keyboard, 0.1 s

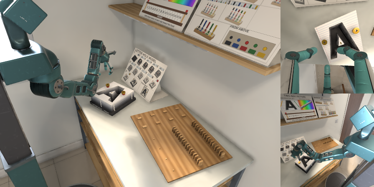R -242 645 1254, 6 99 10, 0 10 -99, 64, tips 0 -40 152, 35 20 152, -35 20 152. Base. Camera 1713, 0 55 83, 100 -1 0

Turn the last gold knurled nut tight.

> a1 r11 s8 i1 l1
